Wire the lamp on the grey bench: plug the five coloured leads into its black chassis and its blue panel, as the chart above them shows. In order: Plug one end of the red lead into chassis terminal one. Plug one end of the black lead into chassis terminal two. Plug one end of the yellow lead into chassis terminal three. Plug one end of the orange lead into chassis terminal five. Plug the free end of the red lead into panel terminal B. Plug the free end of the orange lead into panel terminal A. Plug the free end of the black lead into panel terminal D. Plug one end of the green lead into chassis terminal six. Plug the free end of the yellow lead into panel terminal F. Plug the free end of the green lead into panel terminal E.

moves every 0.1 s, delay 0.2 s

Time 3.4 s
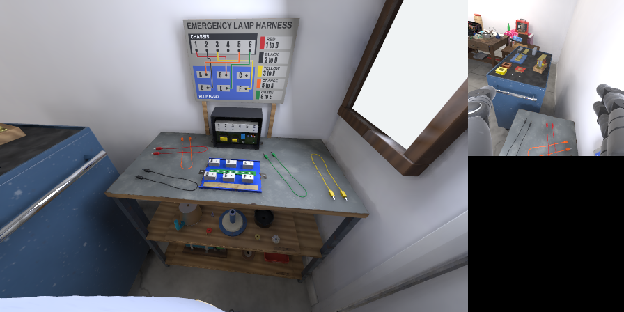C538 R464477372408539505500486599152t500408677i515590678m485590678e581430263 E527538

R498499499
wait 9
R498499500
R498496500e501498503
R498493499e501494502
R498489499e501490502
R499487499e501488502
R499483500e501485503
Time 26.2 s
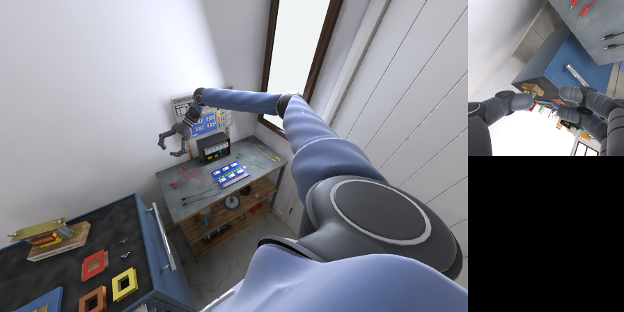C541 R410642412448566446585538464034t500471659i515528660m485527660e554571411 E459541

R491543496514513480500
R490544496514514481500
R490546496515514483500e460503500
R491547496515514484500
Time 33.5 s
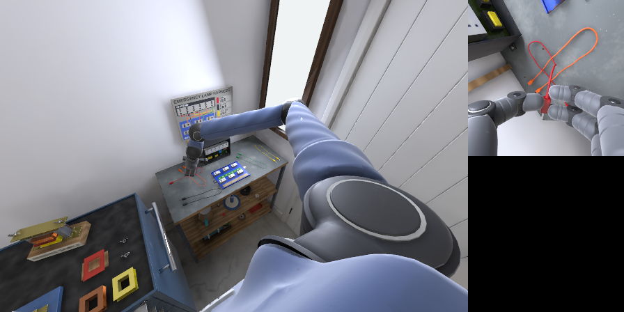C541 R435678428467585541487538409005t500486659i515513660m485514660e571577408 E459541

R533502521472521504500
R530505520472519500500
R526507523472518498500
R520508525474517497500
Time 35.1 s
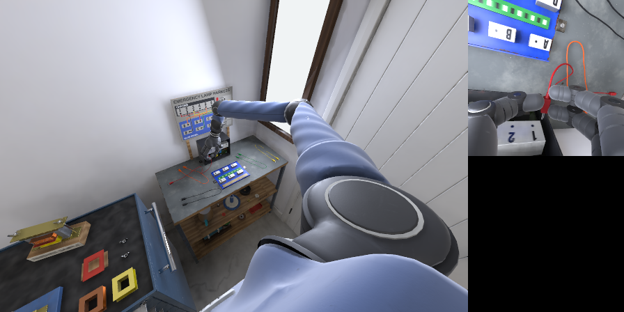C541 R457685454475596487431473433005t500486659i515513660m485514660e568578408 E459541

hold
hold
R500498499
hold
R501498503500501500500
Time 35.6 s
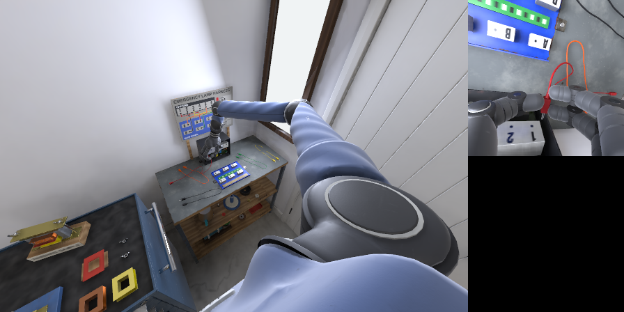C541 R456685454475596488431473433005t500486659i515513660m485514660e567578408 E459541

R503498511e491497503
R503498513
R500499509
R498502503
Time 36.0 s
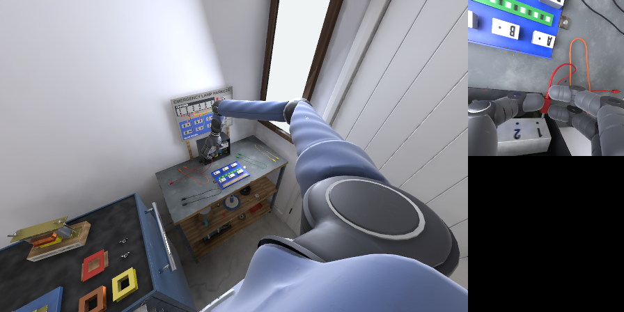C541 R457685458475596488430473434005t500486658i515513660m485514660e566577409 E459541

R497502500
R497501499
R498501500
R498500501
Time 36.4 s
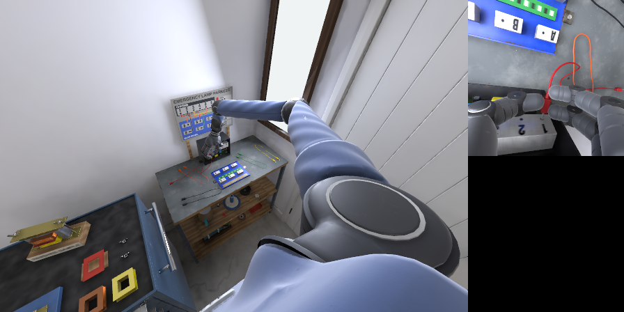C541 R456687459475596487430473434005t500486658i515513660m485514660e564578409 E459541

R499498501
R499496501501501500500
R498496502502501501500
R498496502502501502500
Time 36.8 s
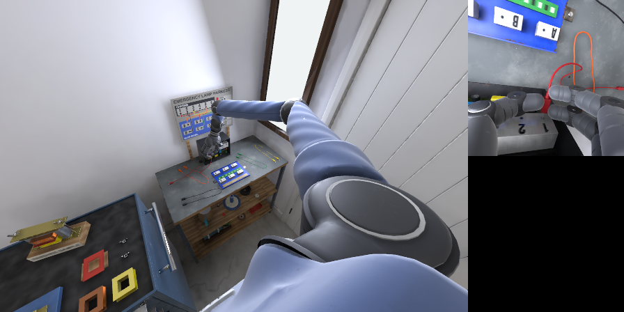C541 R456687460475596488430473434005t500486659i515513660m485514660e563578409 E459541

R498496503502501502500
R497497503502502502500
R497497503503502502500
R498497502
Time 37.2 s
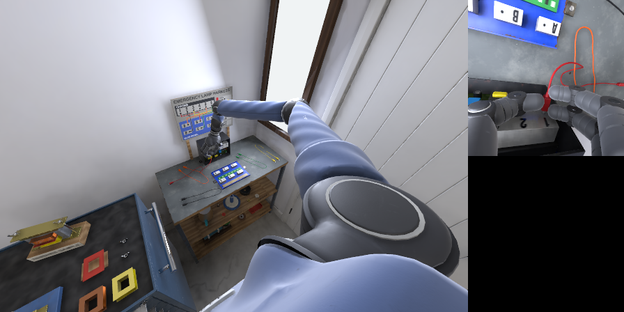C541 R454686462472596491429473434004t500486658i515513660m485514660e565578409 E459541

hold
hold
R500498498m500497499
R501498497t500501499i500499499m500498499
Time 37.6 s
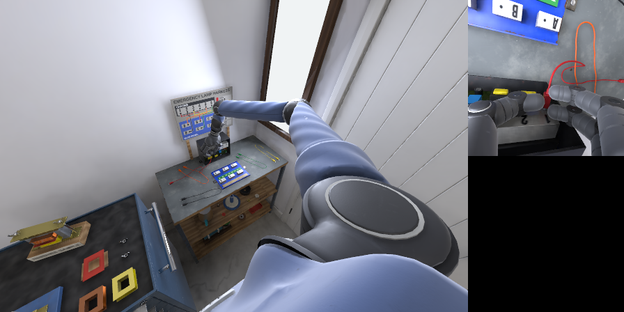C541 R454686462471596493429474434004t500486658i515513660m485514660e566578409 E459541

R501498496t500498500i500502500m500501500
R502498495t500496500i500503500m500503500
R505498490
R509498485
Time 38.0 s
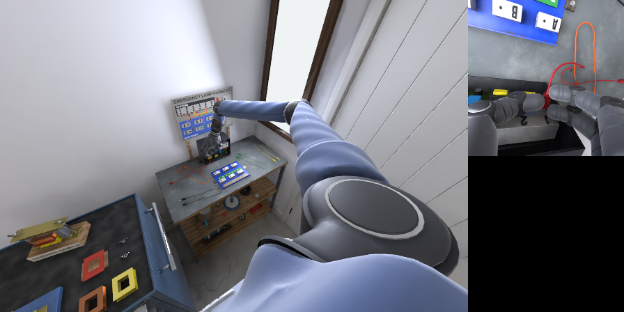C541 R455686461471595493429474434007t500485658i515514660m485514660e567578408 E459541

R509498486
R505498490
R499497493
R495496494
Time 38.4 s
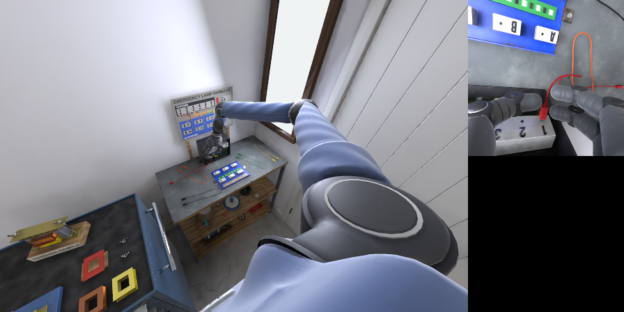C541 R458686457471595494429474434011t500483658i515516660m485516660e572578407 E459541

R494496498
R496497502
R497498504
R496498504
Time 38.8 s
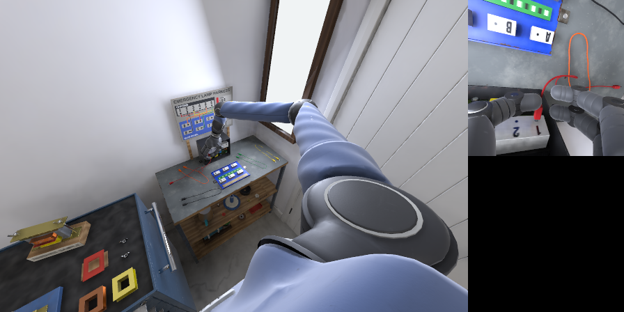C541 R456685456471595493429474434011t500483658i515516660m485516660e571578407 E459541

R496498504
R496498504
R496498504
R496498503t500499501
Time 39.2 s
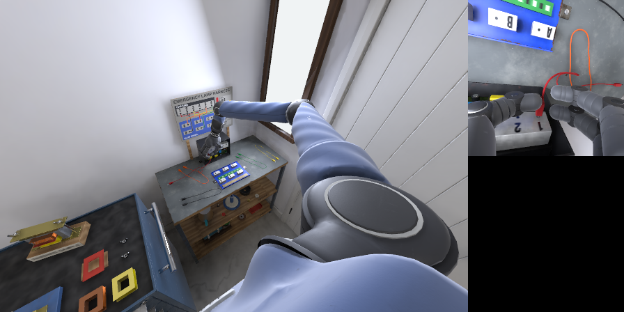C541 R455685458471596493429474435010t500483658i515516660m485516660e569578408 E459541

R497498502
hold
Rt500499502
hold
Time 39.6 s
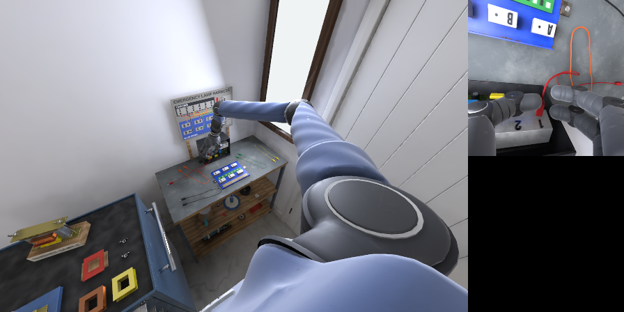C541 R454685459471596493429474435011t500483658i515516660m485516660e568579408 E459541

R499497500t500495502i500505500m500504500
R504496496t500485502i500512500m500511500
R510493490t500483502m500511500
R516482486501499501500t500490500
R517472483504498501500t500499499
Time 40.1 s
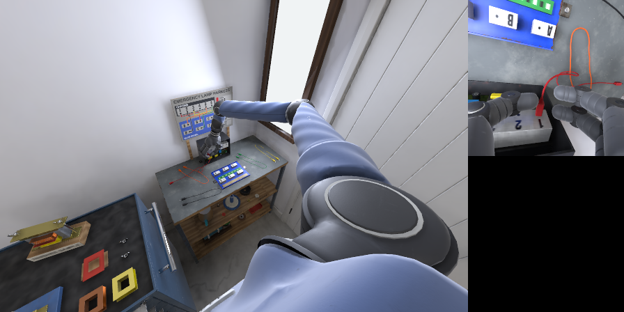C541 R457684457471596493429474435031t500471660i515525660m485524660e572578407 E459541

R508473472512493501500t500503498
R495480461520488502500t500503499e531491491
R486488455524485501500e522495493
R482493455526485500500e514500495
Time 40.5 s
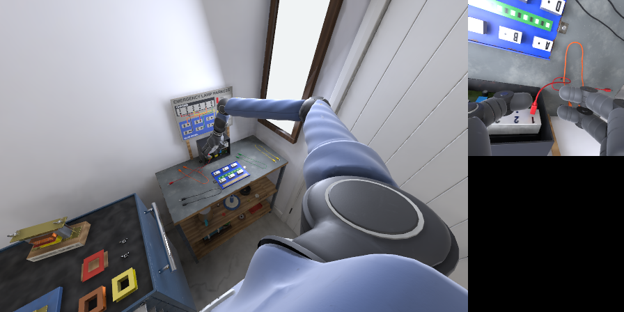C541 R459675447469595507437485424035t500470659i515528660m485528660e585573404 E459541

R480498454526484499500
R480500454525484497500
R479503452522483493500
R476505448519482490500
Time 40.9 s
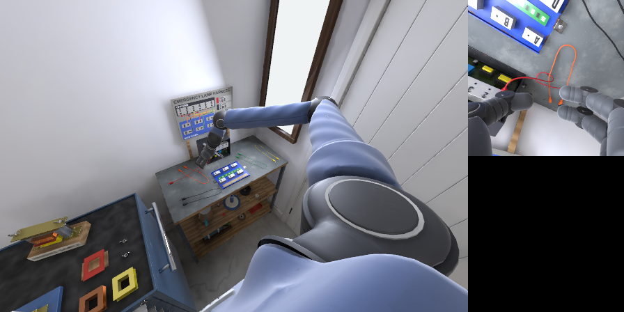C541 R451673429466588534457518412034t500471659i515528660m485528660e587575403 E459541

R474508448512481486500e448508514
R475510449506481483500e439505515
R475512452500481482500e437502513
R477514455494481481500e436498509
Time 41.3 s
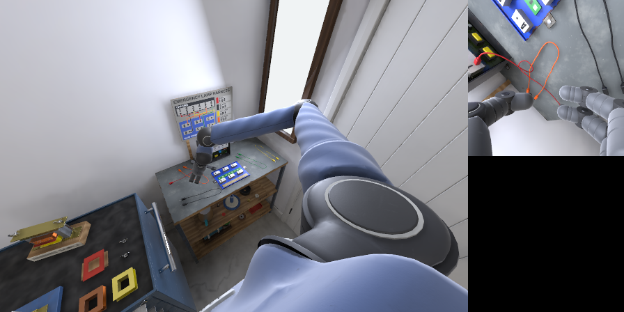C541 R441677407470586542489541409034t500471659i515528660m485528660e565579409 E459541

R478517458490482481500e436486508
R479520461488482483500e437475505
R482526466489484485500e446484502
R484531471490486488500e452490499
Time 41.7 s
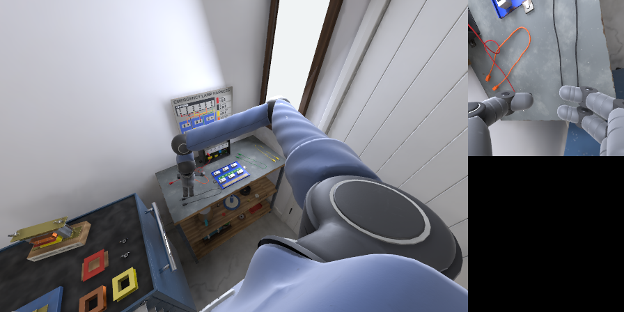C541 R433685389484595526524529408034t500471659i515528660m485528660e539573412 E459541

R490533479492490491500e466500498
R494530487494494495500e481510497
R498525493
R499518496499499499500
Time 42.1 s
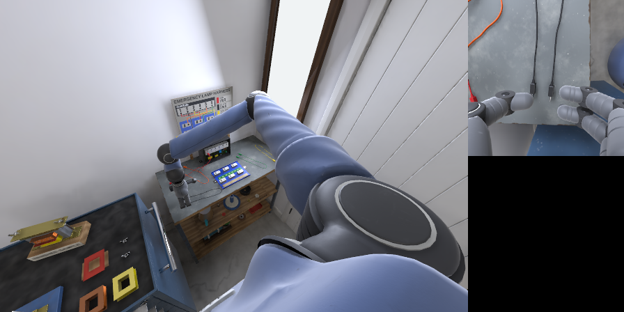C541 R429699380494599513542515410034t500471659i515528660m485528660e523573411 E459541

R499508498
R499501499
hold
hold
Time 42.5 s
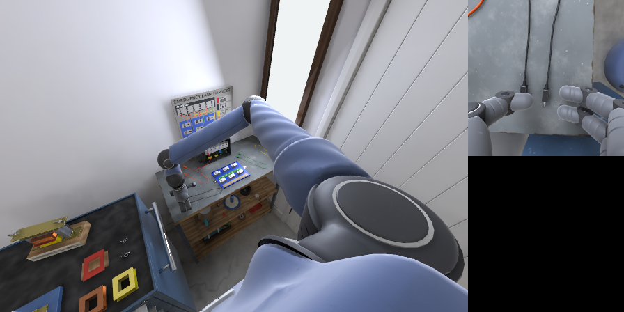C541 R428704379495599512543513411034t500471659i515528660m485528660e521576411 E459541

hold
hold
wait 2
R500505500500498500500t500505500i500495500m500495500
R500511501500496500500
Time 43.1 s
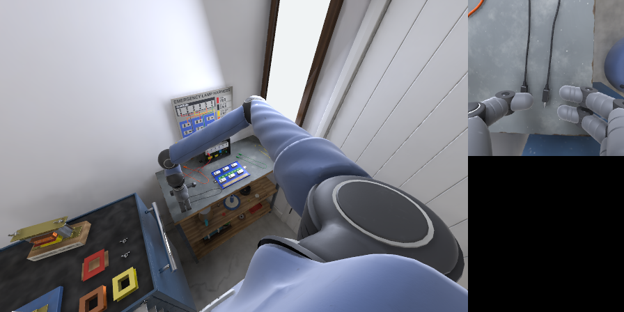C541 R428704379495599512543513410034t500471659i515528660m485528660e521576411 E459541

R500513501i500495500m500495500
R500511500500499501500t500503500i500495500m500495500
R500509499i500496500m500496500
R500507499t500503500
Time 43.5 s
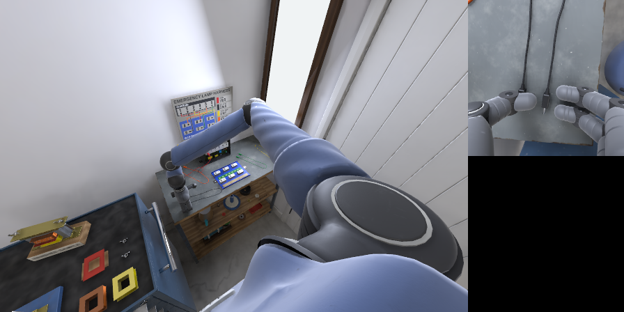C541 R428710380494599511546513412024t500476659i515522660m485522660e522579410 E459541

R500506499t500498500i500499500m500499500
R500507499t500502499i500497499m500497499
Rt500505497i500494498m500494498
Rt500509497i500493498m500492498
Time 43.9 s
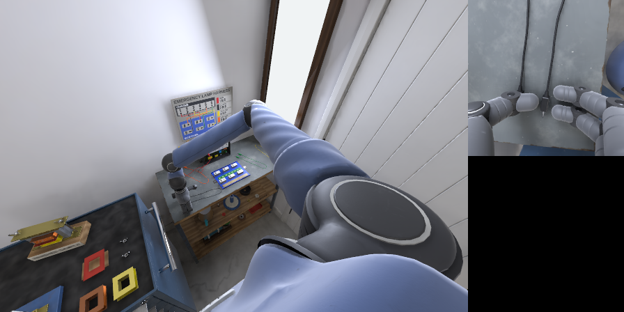C541 R427711380493599512546514412018t500478657i515519658m485519659e521581411 E459541

Ri500494499
Rt500497504i500505503m500505503
Rt500494506i500508505m500508504
Rt500493506i500509505m500509504
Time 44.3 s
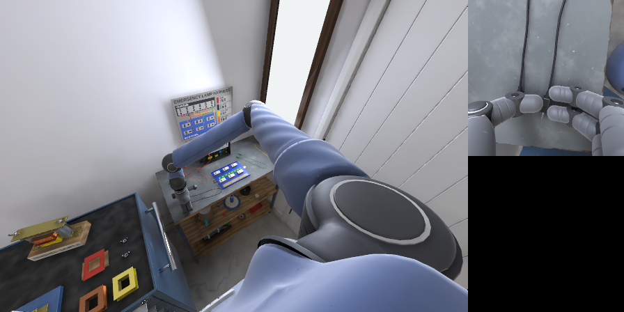C541 R427712380493599512546513412006t500484655i515513657m485513657e522581410 E459541

Rt500494504i500509505m500509504
Ri500510506m500509505
Rt500507500i500500503m500499503
R502503497t500508499i500499503
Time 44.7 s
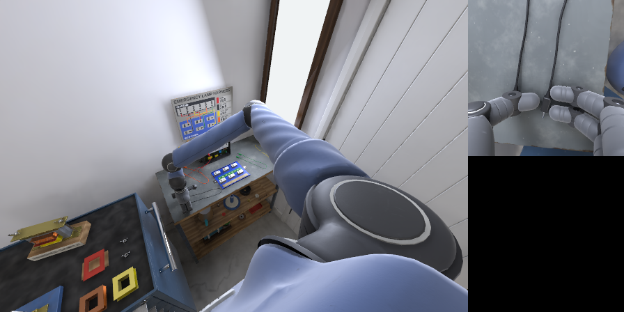C541 R427712381493599512546513412015t500478660i515515658m485516658e522581410 E459541

Ri500498502m500497502
R501502499t500506499i500497502m500497502
Rt500501498i500502501m500501501
Rt500503497i500499500m500499500
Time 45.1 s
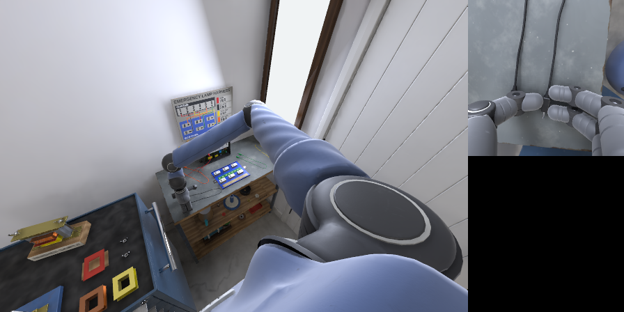C541 R427711380493599511546513412006t500485660i515513659m485513659e522581410 E459541

R501502499t500504498m500498500
R501501499t500504498m500498500
R501500499
hold
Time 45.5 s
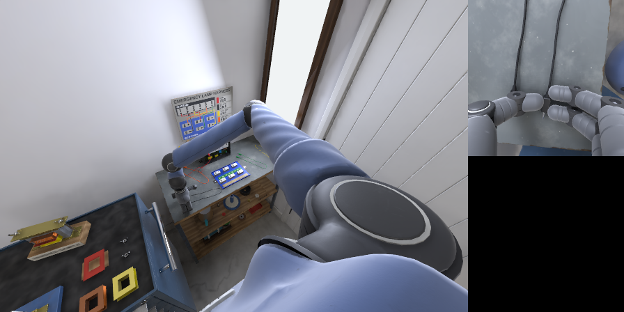C541 R428711380494599511546513412005t500485659i515513658m485514659e522581410 E459541

R501499499
hold
R500498499
R500496499
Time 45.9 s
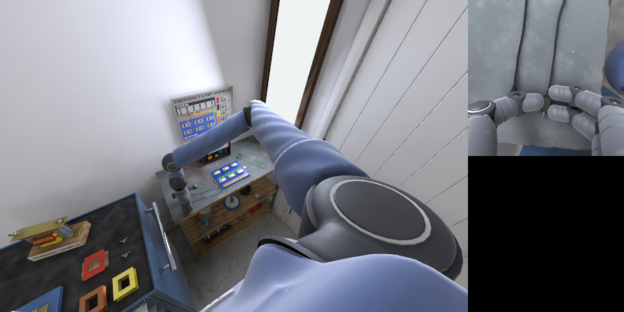C541 R428711380494599511546513412005t500486658i515513659m485514659e522580410 E459541

R500494499
R500491499
R500489498e499491501
R500487498e499490501
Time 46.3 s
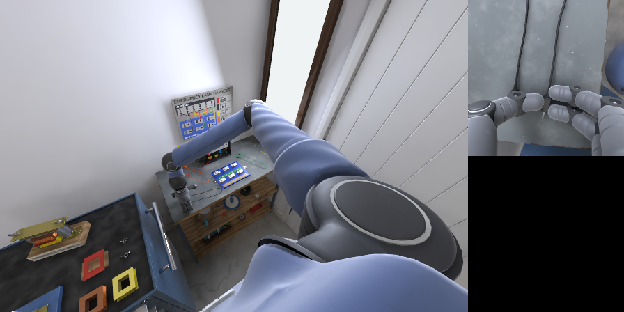C541 R428709380494599512546513412005t500486658i515513659m485514660e522579410 E459541

R499488499e502495501
R500494499500500499500
hold
hold
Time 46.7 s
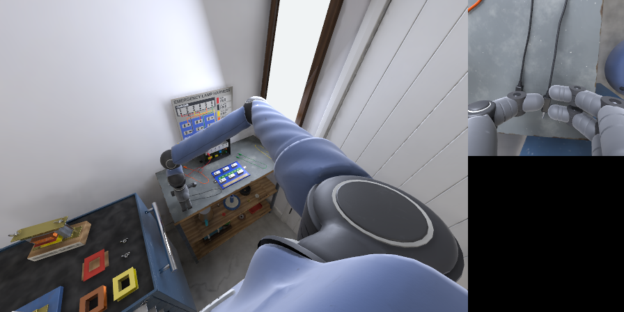C541 R428706380494599512546513412005t500486658i515513659m485514660e522577411 E459541

hold
R501490499
R502479501501501501500
R504469505503503503500
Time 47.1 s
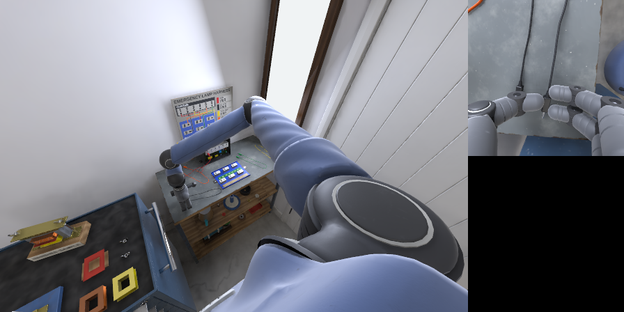C541 R428705380494599512546513412005t500486658i515513659m485514660e522576411 E459541

R508464510504507504500
R515463519507512507500
R520464528511516511500e543483504
R524471533512518515500e553488501
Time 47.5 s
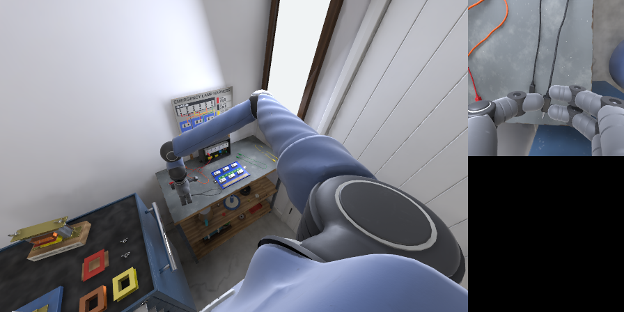C541 R432690386489597519535522409005t500486658i515513659m485514660e532569413 E459541

R525478535511519517500
R527484538508520518500
R528488541504520519500e576506489
R529490543497519519500e581499484
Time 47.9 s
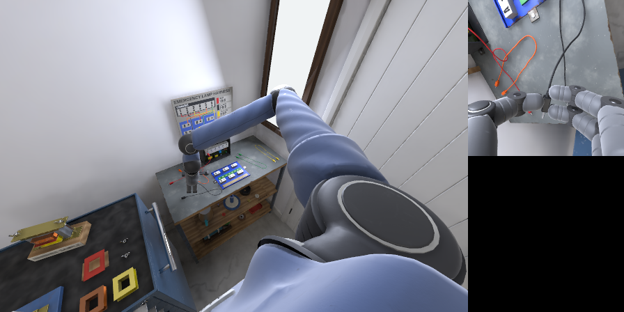C541 R442681402475589538501540408005t500486658i515513659m485514660e556566412 E459541

R529493542491518518500e579497481
R528495543484516517500
R527499542478514515500
R525501541474513512500
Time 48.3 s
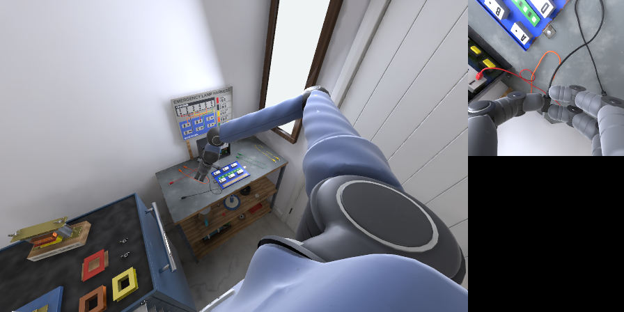C541 R453678420464586536467524409005t500486658i515513659m485514660e585565405 E459541

R522503538472511509500
R519505536470510507500
R518506536470509505500e494501503
R514506537471508504500
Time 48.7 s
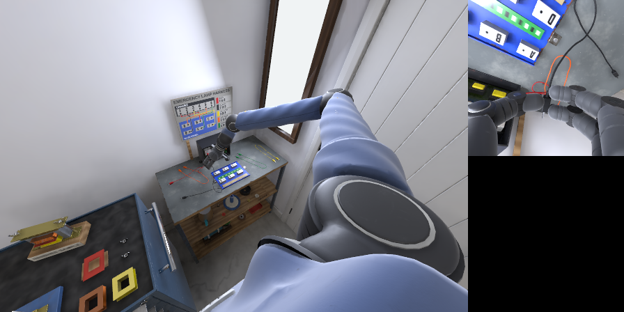C541 R462680436456589507449482416005t500486658i515513659m485514660e597566400 E459541

R511507539473508502500
R505509535479506501500
R498507532485504500500
R495506524491503499500
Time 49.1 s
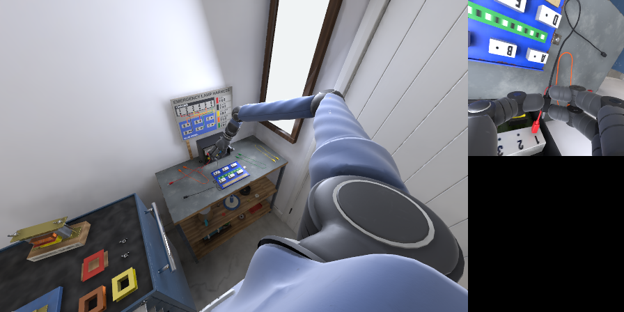C541 R467684452451585478442450436005t500486658i515513659m485514660e587568404 E459541

R493504517496502499500
R495502508
R497499502
hold
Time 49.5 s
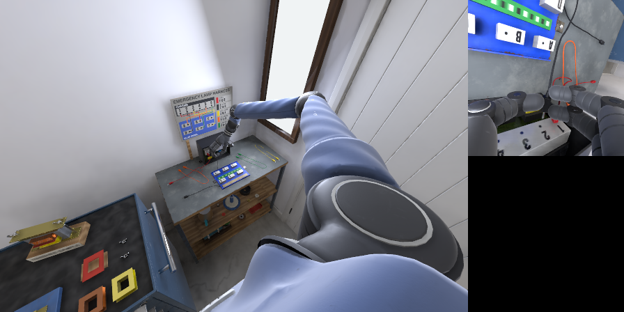C541 R465686460451582472440445442005t500486658i515513659m485514660e576570407 E459541

hold
hold
hold
hold
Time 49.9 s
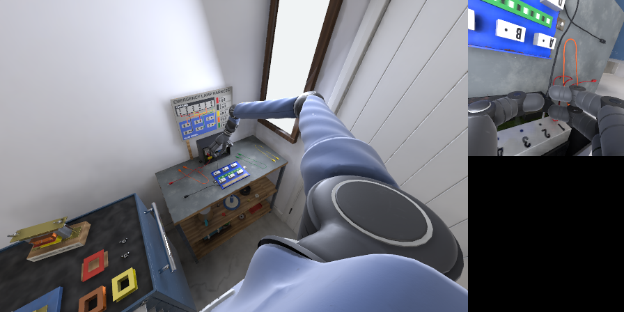C541 R464686460451583472440445442005t500486658i515513659m485514660e576570407 E459541

hold
hold
hold
hold
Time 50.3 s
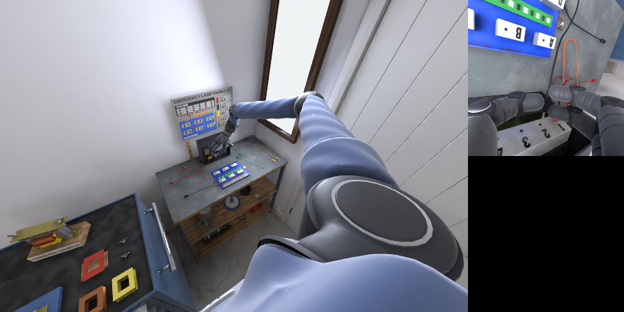C541 R464686460451583472440445442005t500486658i515513659m485514660e576570407 E459541

hold
hold
hold
hold
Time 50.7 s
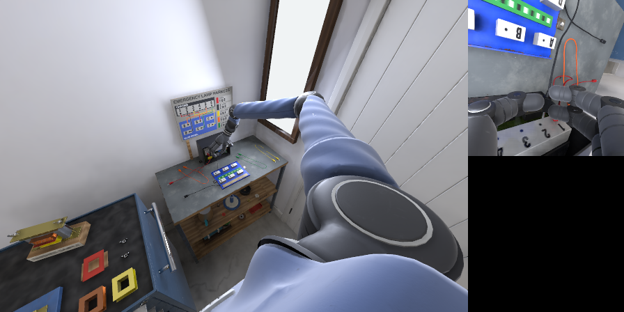C541 R464686460451583472440445442005t500486658i515513659m485514660e576570407 E459541

hold
hold
hold
hold
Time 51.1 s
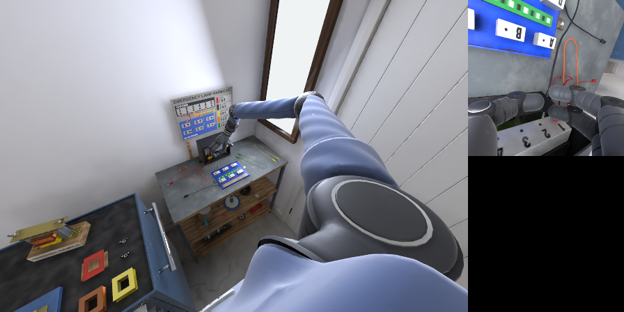C541 R464686460451583472440445442005t500486658i515513659m485514660e576570407 E459541

hold
hold
hold
hold
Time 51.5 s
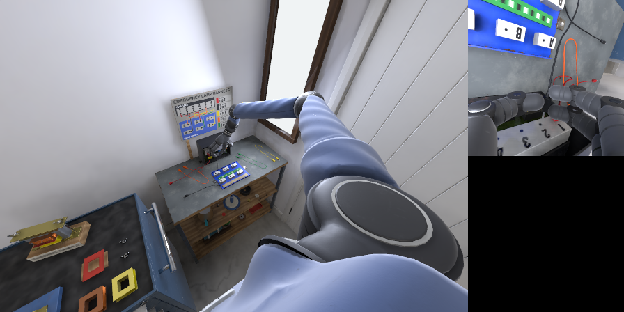C541 R464686460451583472440445442005t500486658i515513659m485514660e576570407 E459541

hold
hold
hold
hold
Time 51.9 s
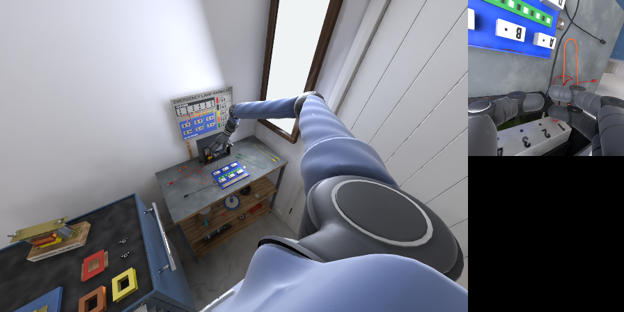C541 R464686460451583472440445442005t500486658i515513659m485514660e576570407 E459541

hold
hold
hold
hold
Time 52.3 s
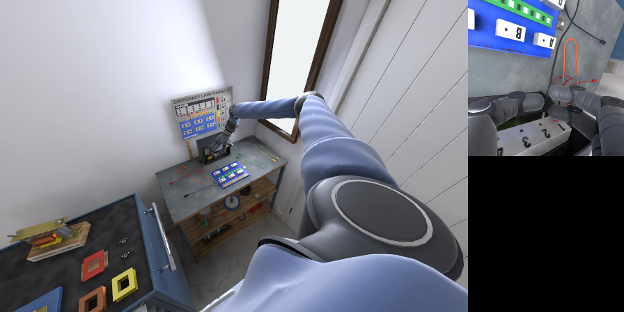C541 R464686460451583472440445442005t500486658i515513659m485514660e576570407 E459541

hold
hold
hold
hold
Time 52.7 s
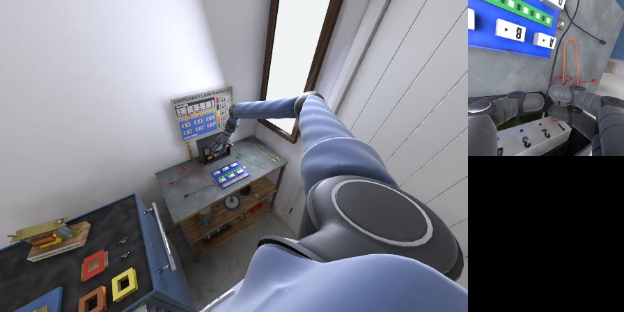C541 R464686460451583472440445442005t500486658i515513659m485514660e576570407 E459541

R500498499
R499498502
R497497506499501500500
R496498505
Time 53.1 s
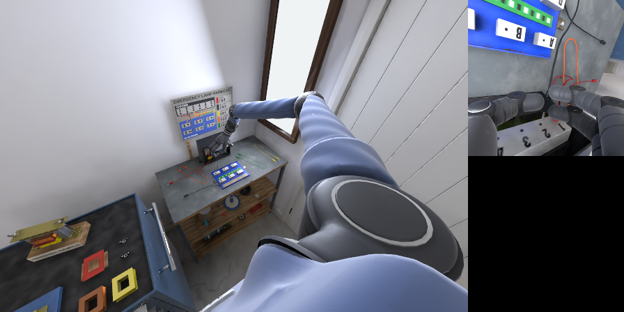C541 R464686461451583472440445442005t500486658i515513659m485514660e575570407 E459541

R495500503
R496501501
R496501500
R497501499
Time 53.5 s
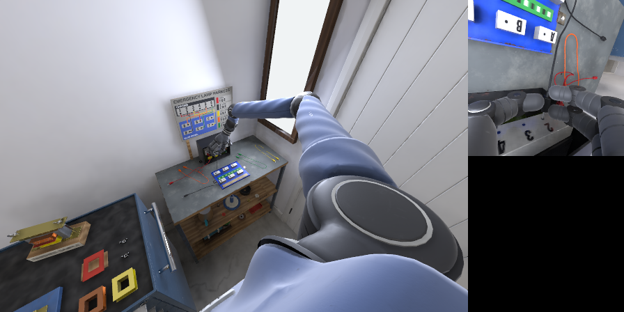C541 R462687463451582472439444443005t500486658i515513659m485514660e572571408 E459541

R497500499
R498498501
R499497502501500500500
R499496502
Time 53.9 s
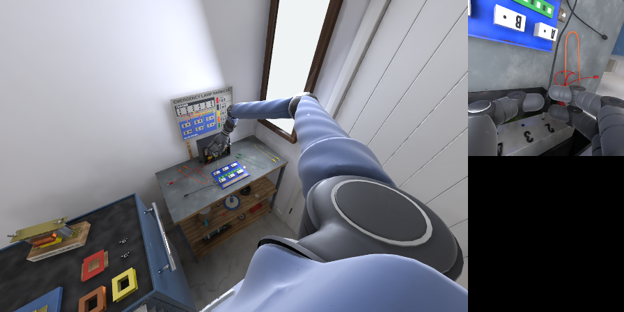C541 R461688464451582472439444443005t500486658i515513659m485514660e570572408 E459541

R499496501502501501500
R498497502503501502500
R499497502503501502500
R499496503503502502500
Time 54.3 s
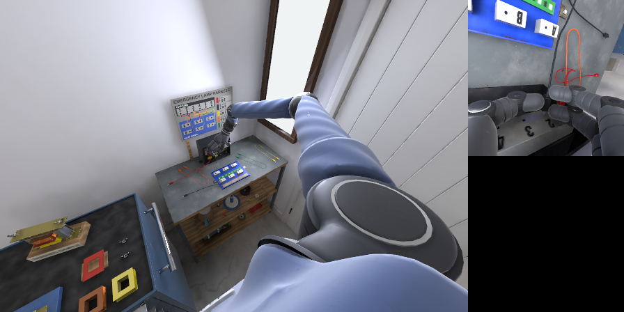C541 R461687465450583474440445442005t500486658i515513659m485514660e572572408 E459541

R499497502502502502500
R499497501
R498498500501500501500
R498498500
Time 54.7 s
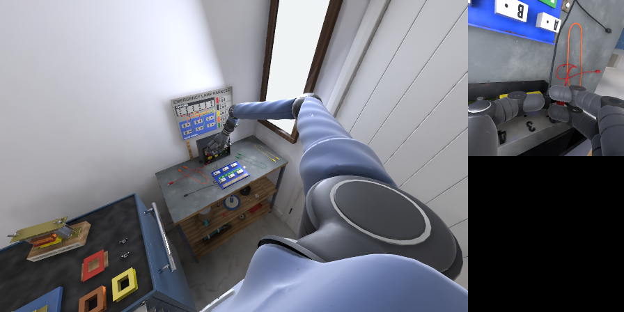C541 R461687466448582477440445442005t500486658i515513659m485514660e574572407 E459541

hold
hold
hold
hold
